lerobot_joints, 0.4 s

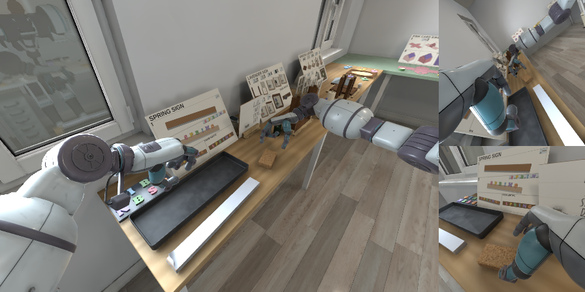R joints 53 46 -19 65 102 -76 -25, 728 -421 75, -29 60 -74, 90 44 0, 56, tips 22 6 153, 22 111 155, 9 55 93. L joints 67 53 -46 115 98 -53 -39, 628 92 253, 13 -34 -93, -16 92 -36, 13, tips 24 -34 133, 26 -82 135, 9 -54 93. Torso joints 485. Base. Camera 252 227 633, 66 -46 -60, -59 -81 -3
{"right_j1.pos": 52.9, "right_j2.pos": 46.1, "right_j3.pos": -19.5, "right_j4.pos": 64.6, "right_j5.pos": 101.6, "right_j6.pos": -76.4, "right_j7.pos": -24.6, "right_grip.pos": 47, "right_thumb_x.pos": 21.7, "right_thumb_y.pos": 6.2, "right_thumb_z.pos": 153.3, "right_index_x.pos": 21.6, "right_index_y.pos": 110.5, "right_index_z.pos": 154.8, "right_middle_x.pos": 8.7, "right_middle_y.pos": 54.5, "right_middle_z.pos": 93.3, "left_j1.pos": 66.5, "left_j2.pos": 53.1, "left_j3.pos": -46.2, "left_j4.pos": 114.5, "left_j5.pos": 97.8, "left_j6.pos": -53.1, "left_j7.pos": -39.4, "left_grip.pos": 11, "left_thumb_x.pos": 24.0, "left_thumb_y.pos": -34.3, "left_thumb_z.pos": 133.3, "left_index_x.pos": 25.7, "left_index_y.pos": -81.8, "left_index_z.pos": 135.4, "left_middle_x.pos": 8.6, "left_middle_y.pos": -54.3, "left_middle_z.pos": 92.9, "t1.pos": 484.7, "forward.pos": 0.0, "left.pos": 0.0, "turn_left.pos": 0.0}

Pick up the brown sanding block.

{"right_j1.pos": 52.9, "right_j2.pos": 46.0, "right_j3.pos": -19.5, "right_j4.pos": 64.5, "right_j5.pos": 101.5, "right_j6.pos": -76.4, "right_j7.pos": -24.6, "right_grip.pos": 47, "right_thumb_x.pos": 21.7, "right_thumb_y.pos": 6.2, "right_thumb_z.pos": 153.3, "right_index_x.pos": 21.5, "right_index_y.pos": 110.6, "right_index_z.pos": 154.8, "right_middle_x.pos": 8.7, "right_middle_y.pos": 54.5, "right_middle_z.pos": 93.2, "left_j1.pos": 62.2, "left_j2.pos": 56.6, "left_j3.pos": -47.6, "left_j4.pos": 109.9, "left_j5.pos": 104.8, "left_j6.pos": -60.2, "left_j7.pos": -54.9, "left_grip.pos": 11, "left_thumb_x.pos": 23.7, "left_thumb_y.pos": -34.1, "left_thumb_z.pos": 133.3, "left_index_x.pos": 25.4, "left_index_y.pos": -82.2, "left_index_z.pos": 135.5, "left_middle_x.pos": 8.6, "left_middle_y.pos": -54.3, "left_middle_z.pos": 92.5, "t1.pos": 484.8, "forward.pos": -0.1, "left.pos": 0.1, "turn_left.pos": 0.0}
